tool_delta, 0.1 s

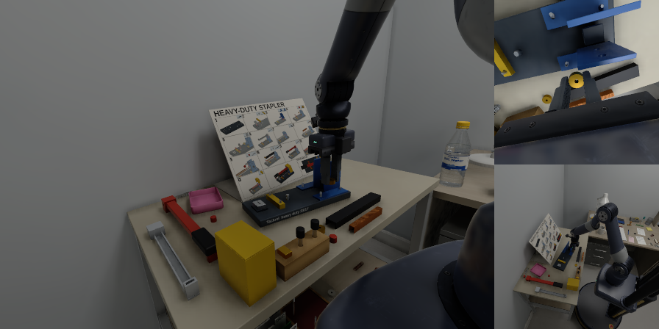R 199 237 557, 0 100 0, 88 0 47, 23. Camera 318, -2 31 95, 100 8 0

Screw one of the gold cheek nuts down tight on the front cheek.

R516486517501500510477
